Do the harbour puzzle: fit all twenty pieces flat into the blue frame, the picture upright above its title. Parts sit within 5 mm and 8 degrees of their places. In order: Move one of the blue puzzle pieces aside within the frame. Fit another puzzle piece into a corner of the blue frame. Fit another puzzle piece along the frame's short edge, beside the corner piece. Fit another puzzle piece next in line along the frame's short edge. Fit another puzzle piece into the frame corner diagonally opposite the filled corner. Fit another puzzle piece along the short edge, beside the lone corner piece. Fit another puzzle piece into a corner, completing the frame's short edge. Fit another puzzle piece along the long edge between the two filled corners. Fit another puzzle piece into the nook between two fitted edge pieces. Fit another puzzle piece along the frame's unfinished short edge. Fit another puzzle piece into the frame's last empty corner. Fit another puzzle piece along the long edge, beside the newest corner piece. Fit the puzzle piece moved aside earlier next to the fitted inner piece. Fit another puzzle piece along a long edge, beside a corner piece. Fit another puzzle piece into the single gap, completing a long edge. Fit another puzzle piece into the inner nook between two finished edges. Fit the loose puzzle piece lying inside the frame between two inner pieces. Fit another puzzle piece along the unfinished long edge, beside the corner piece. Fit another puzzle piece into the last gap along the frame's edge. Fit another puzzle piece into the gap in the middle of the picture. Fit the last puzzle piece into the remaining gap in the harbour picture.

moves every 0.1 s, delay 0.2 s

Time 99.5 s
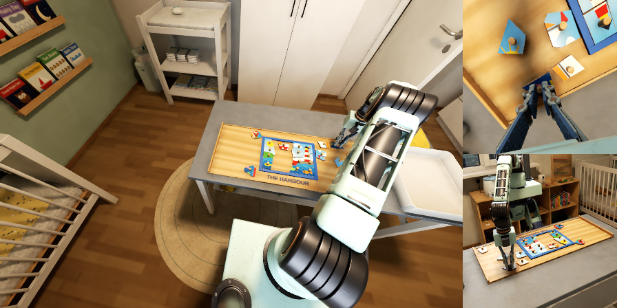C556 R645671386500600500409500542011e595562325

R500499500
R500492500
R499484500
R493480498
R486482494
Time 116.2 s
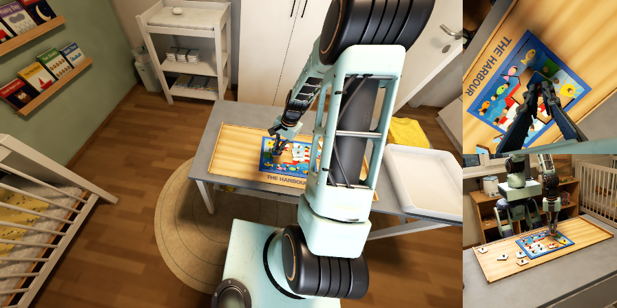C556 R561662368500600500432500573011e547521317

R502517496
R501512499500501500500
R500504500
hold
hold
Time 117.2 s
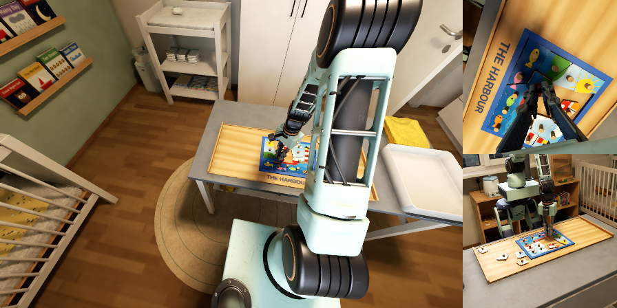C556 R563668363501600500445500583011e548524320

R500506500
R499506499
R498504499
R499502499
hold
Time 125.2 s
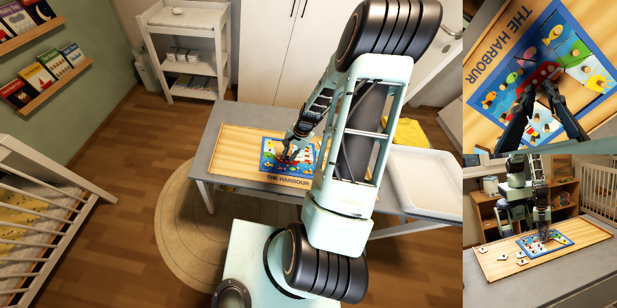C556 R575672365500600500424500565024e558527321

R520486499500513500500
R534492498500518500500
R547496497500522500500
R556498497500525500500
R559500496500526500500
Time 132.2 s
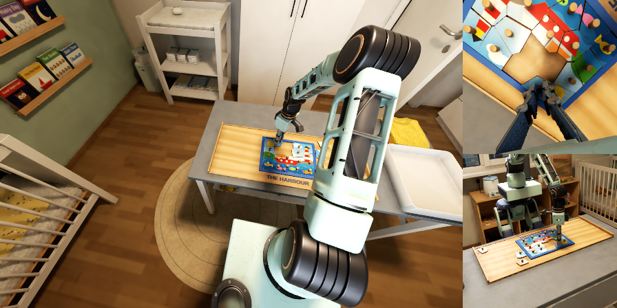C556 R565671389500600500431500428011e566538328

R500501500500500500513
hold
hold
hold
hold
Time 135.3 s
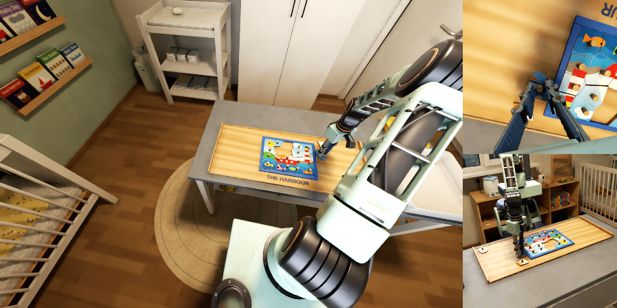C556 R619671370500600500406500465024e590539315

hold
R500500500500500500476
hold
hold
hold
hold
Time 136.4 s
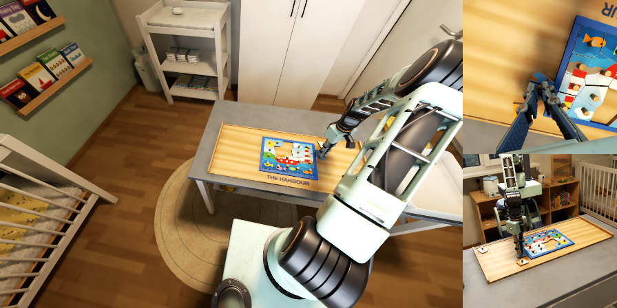C556 R619671370500600500406500465011e590539315

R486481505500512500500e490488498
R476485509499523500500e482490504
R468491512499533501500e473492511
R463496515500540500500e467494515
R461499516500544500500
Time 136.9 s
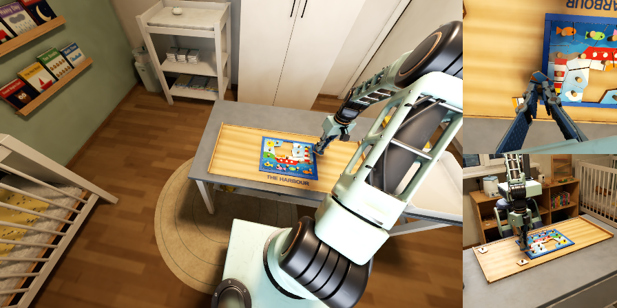C556 R611662373500600500400500492012e585533314

R458500516500548500500
R459500515500547500500
R462500514500543500500
R465500513500537500500
R473504511500527500500
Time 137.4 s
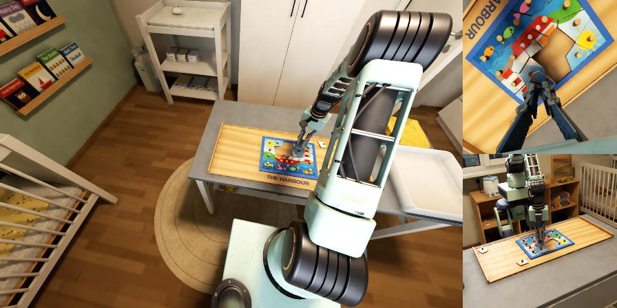C556 R589661381500600500428500569011e565531322

R481509508500517500500
R490515504500509500500
R496518501
R499512500
hold
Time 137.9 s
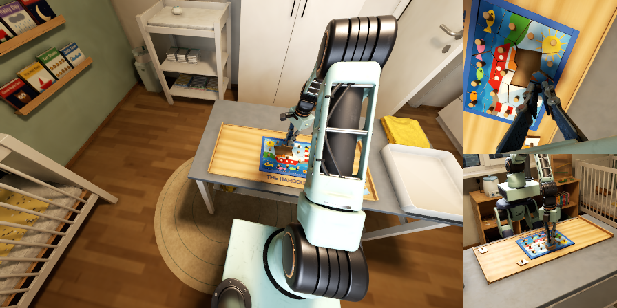C556 R578666386501600500458500591011e554534327

hold
hold
R500501500
R500503500500499500500
R500505500
R501507500
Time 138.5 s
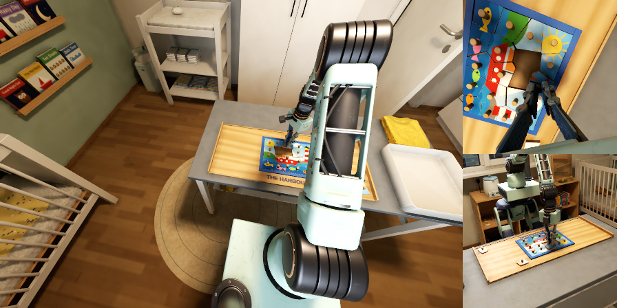C556 R578668386501600500458500591011e554535329

R501506501
R502505501
hold
hold
hold
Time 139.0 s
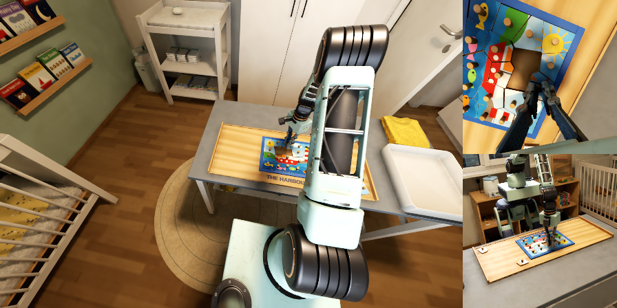C556 R578671386501600500457500590011e555537330

R500500501500500500513
hold
hold
hold
hold
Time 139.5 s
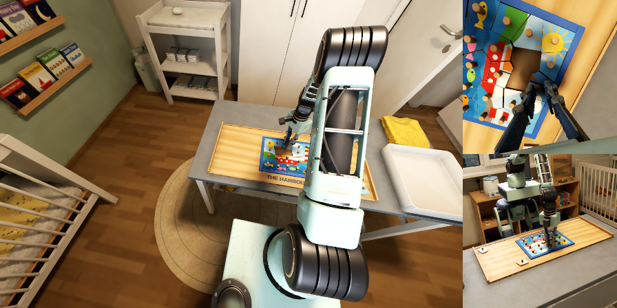C556 R579671386500600500457500590024e555538330

hold
R500491500
R502483500500502500500
R510482500500509500500
R520487500500516500500
R534492501500522500500
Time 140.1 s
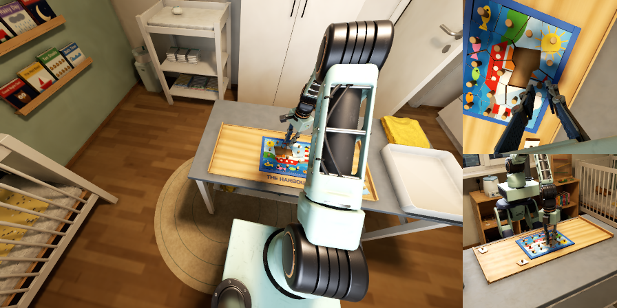C556 R579666386501600500460500592024e554535329

R545495501500527500500
R551498501500530500500
R554500501500532500500
R552501501500531500500
R549500502500529500500
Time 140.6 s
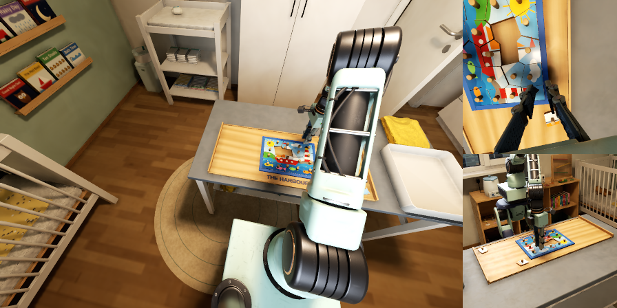C556 R601663387500600500507500600024e561538329

R543500501500525500500
R535501501500520499500
R525505501500515499500
R514509500501509499500
R507507500501504499500
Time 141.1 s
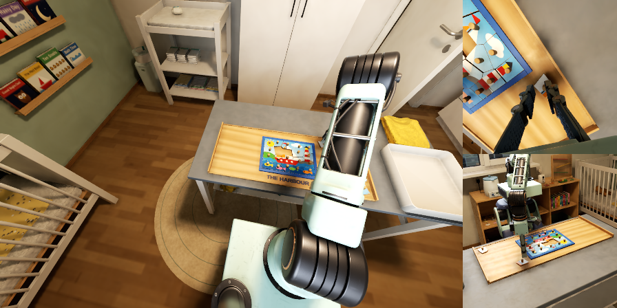C556 R625663387500600499552501585024e572549332

hold
R500500500500500500500
hold
R500501500
R500507500
R500513500
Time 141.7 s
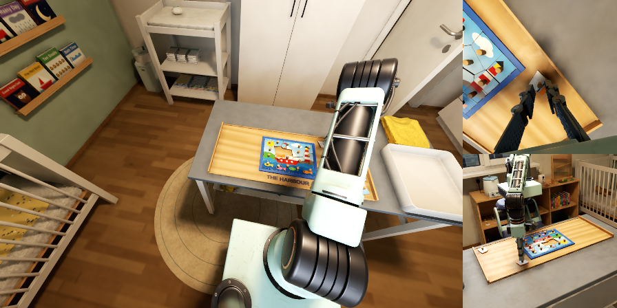C556 R627666387500600500557500582024e574552333

R500514500
R500511500
hold
R500501500
R500500500
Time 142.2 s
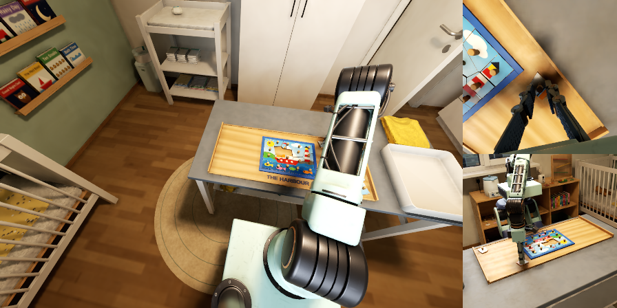C556 R627671387500600500557500582024e575555334

hold
R500500500500500500476
hold
hold
hold
hold
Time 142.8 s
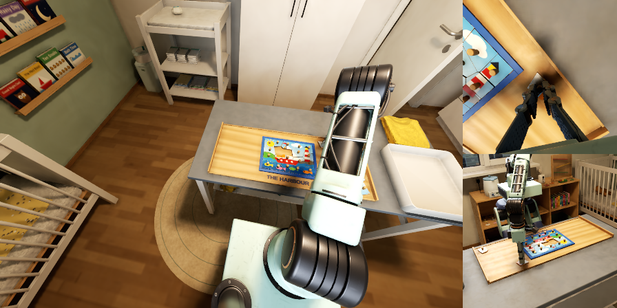C556 R628671387500600500557500582011e575556334

hold
R500499500
R500492500
R499484500500499500500
R495480499500494500500
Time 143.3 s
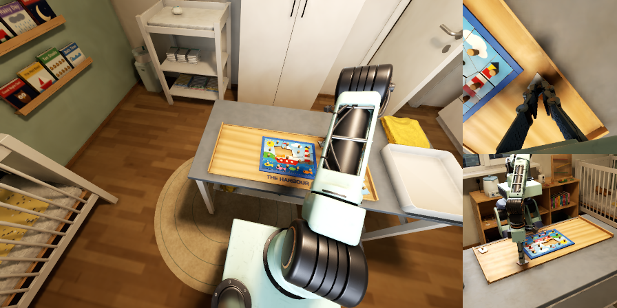C556 R627671387500600500557500582010e575556334

R490482497500488500500
R485485497500478500500
R482490496499469500500
R479495495499462500500
R476499494500458501500
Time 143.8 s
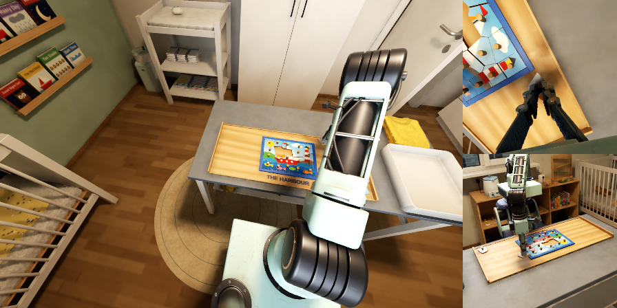C556 R622662386501600500534499594010e572547331

R473500493500454501500
R472500493500451501500
R471500493500449501500
R470500493500448500500
R470500492500449500500
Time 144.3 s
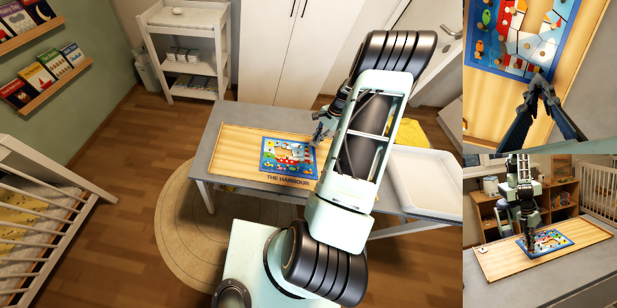C556 R608661382500600500451500587010e570537326

R469500492499449501500
R471499493499450501500
R472500493500450501500
R474500493500452500500
R475500494500454500500
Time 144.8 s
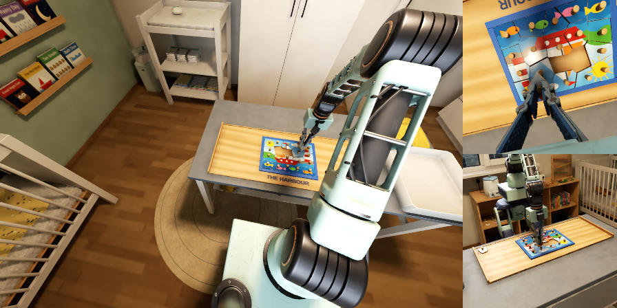C556 R592661378500600500400500509010e570530320

R478499495500461501500
R481501495500467501500
R484505496500475501500
R488509497500483500500
R493514498500492500500
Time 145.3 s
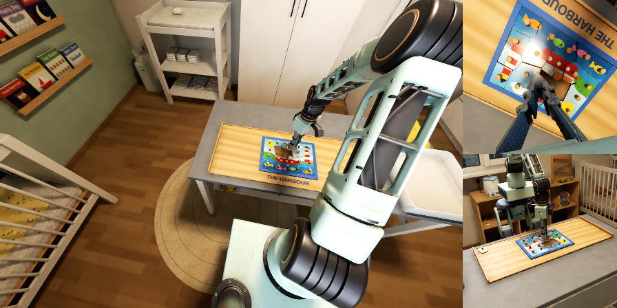C556 R580661375500600500421500438010e571527316

R496517499500497500500
R499512500
R500504501
R500500500
hold
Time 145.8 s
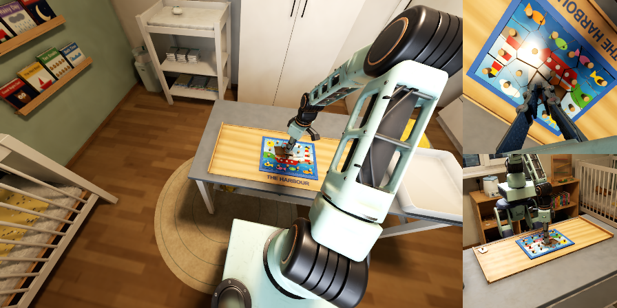C556 R577668374500600500429500429010e572530319

hold
R500500499
R500501499
R501502499
R500504500
R500505500
R500506500
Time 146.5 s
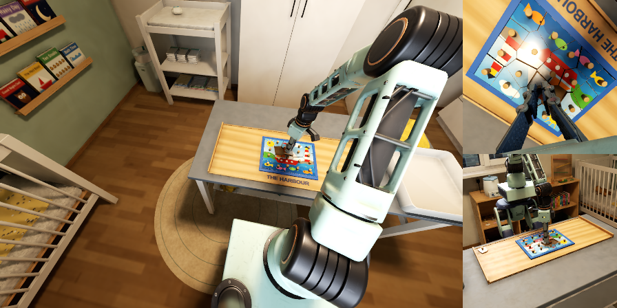C556 R577668374500600500429500429010e572530319

R501505500
R501504501
hold
R500501500
hold
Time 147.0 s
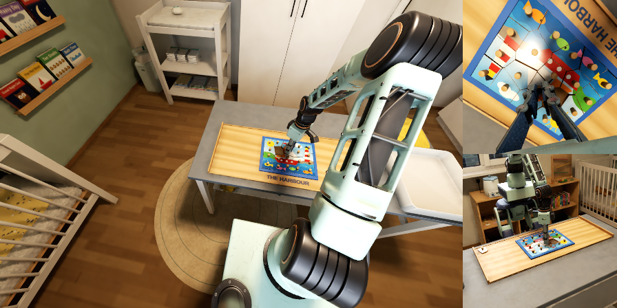C556 R577671374500600500429500429010e572532321

hold
R500500500500500500513
hold
hold
hold
hold
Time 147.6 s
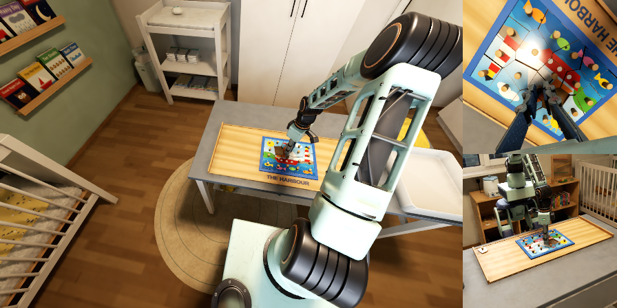C556 R577671374500600500429500429018e572532321

hold
R500491500
R501482499500502500500
R508481494500509500500
R517486488500517500500
R530491481500527500500
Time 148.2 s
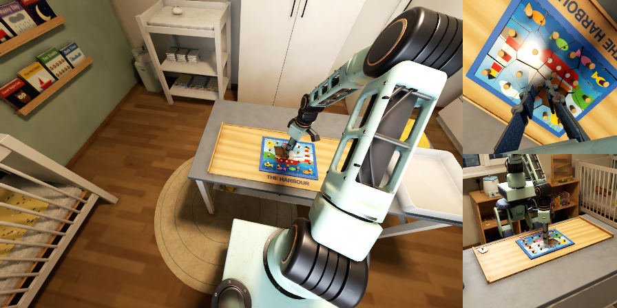C556 R577667374500600500428500430024e572530319

R539495475500536500500
R547498469500544500500
R553500466500549500500
R554500465500550500500
R554500464499551500500
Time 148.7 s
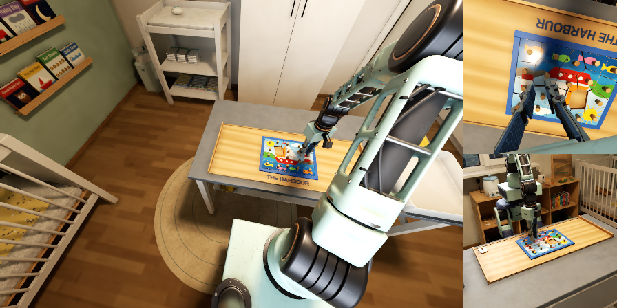C556 R595663363500600501402500480024e575524312

R554500465499551500500
R555501464500551500500
R554501465500550500500
R552500466499549499500
R549500468499546499500
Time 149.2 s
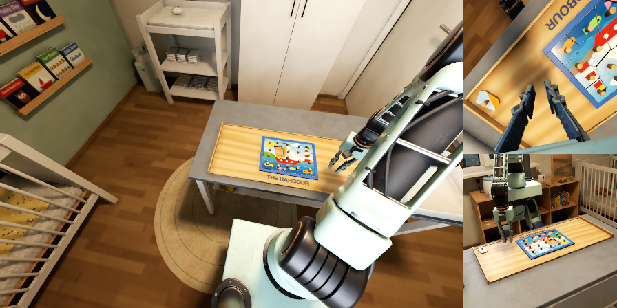C556 R625663343500600501429499570024e584525306

R545501471500542499500
R534505478500530500500
R523508485499518500500
R512506492499509499500
R503502498
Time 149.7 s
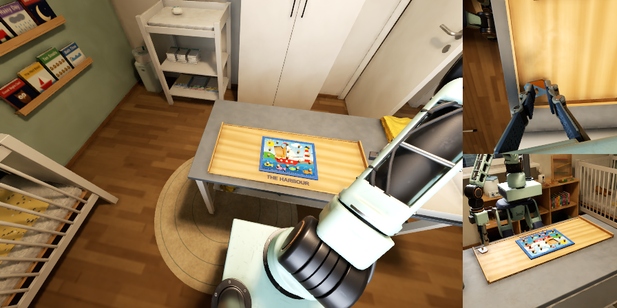C556 R650664327500600500501500600024e593531305

hold
hold
R500507500
R500514499
R500515499
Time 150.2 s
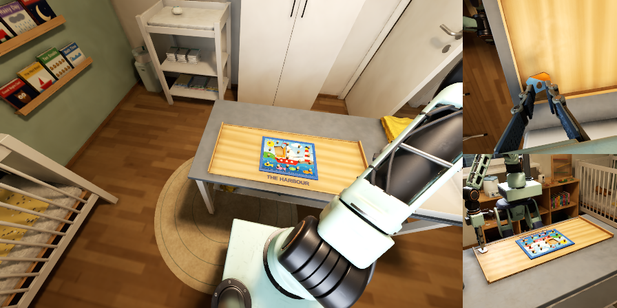C556 R653665325500600500509500600024e595532305

R500510500
R500505500
R500502500
hold
hold
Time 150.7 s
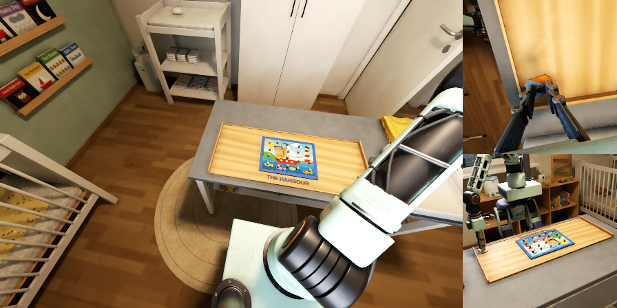C556 R653671325500600500509500600024e597536306

R500500500500500500476
hold
hold
hold
hold
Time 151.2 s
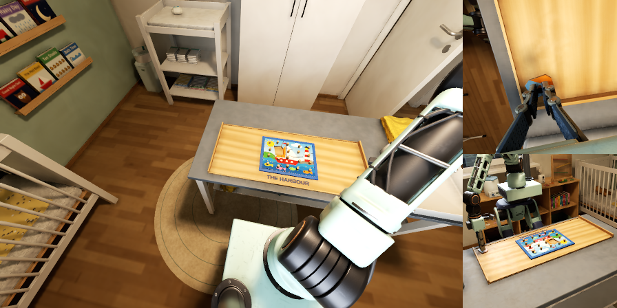C556 R653671325500600500509500600011e597536307

hold
R500498500
R500492501
R499485501500499500500
R494481504500494500500
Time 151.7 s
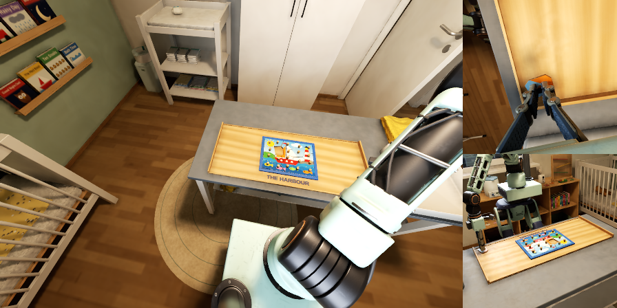C556 R653671325500600500509500600010e597536306

R487482507500488500500
R478485513500477500500
R469490519500467501500
R462495523500460501500
R457499525500455500500
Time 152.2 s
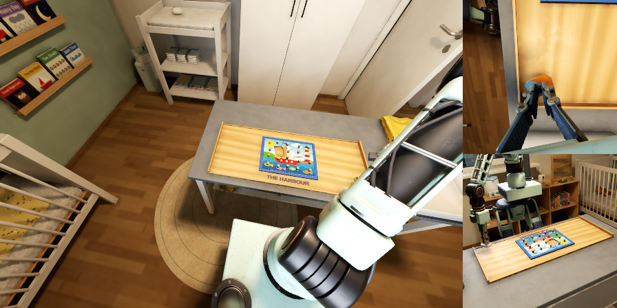C556 R646662329501600500482500598010e592528304

R453500528500451500500
R450500530500450501500
R449500531500450501500
R447500533500449501500
R445500533500449501500
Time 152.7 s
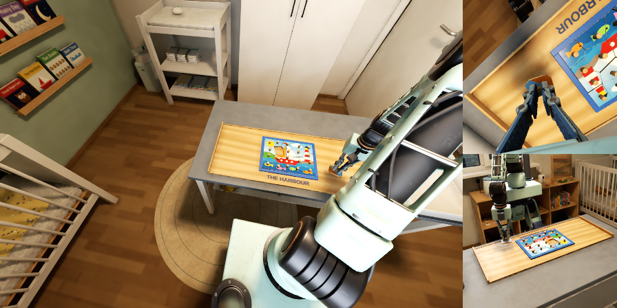C556 R620661344500600500412500548010e583523304

R446500533501450501500
R447500532501449501500
R449500530501450500500
R453500529501452500500
R456500527500453500500
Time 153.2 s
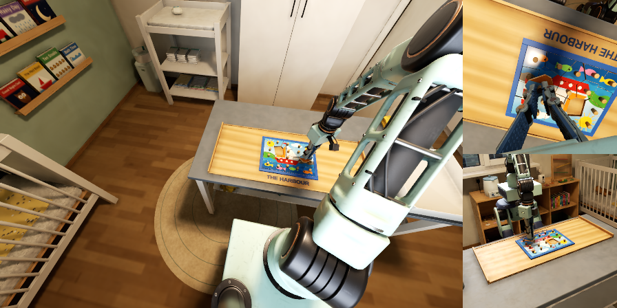C556 R591661362500600500411500454010e576522309

R461500523500458501500
R466501520501464501500
R474504516501474501500
R482509511500484500500
R491515506500492500500
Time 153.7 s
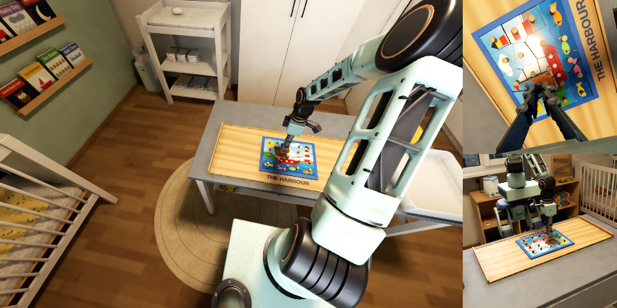C556 R569662375500600500471500404010e572526315

R496518502501496500500
R500512500
hold
hold
hold
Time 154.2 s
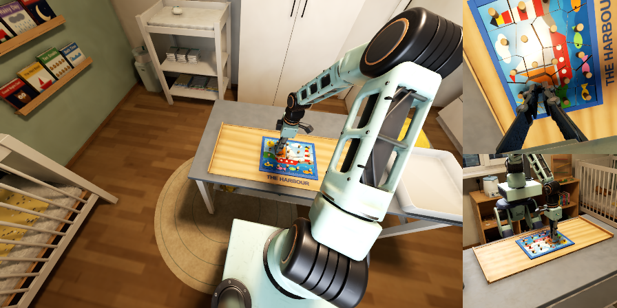C556 R565668377500600501482501402010e572531320

R500501500499501500500
R501502500
R501505500
R500507500
R500507500
R500505500
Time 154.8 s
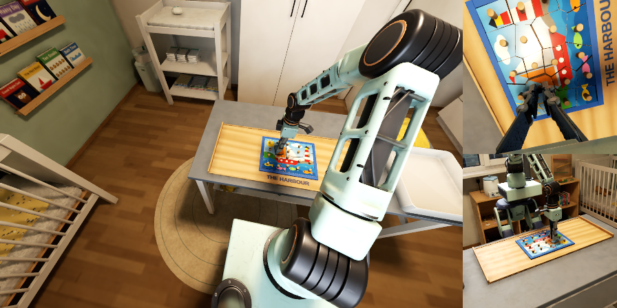C556 R566669377500600500481500402010e572532321

hold
hold
hold
R500500500500500500513
hold
hold
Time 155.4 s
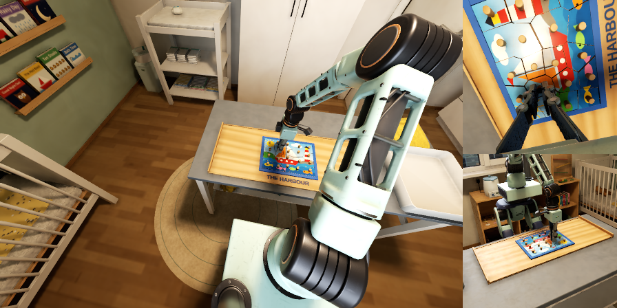C556 R566671377500600500481500402010e572533322

hold
hold
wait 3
R500490500
R501480500
R506471497
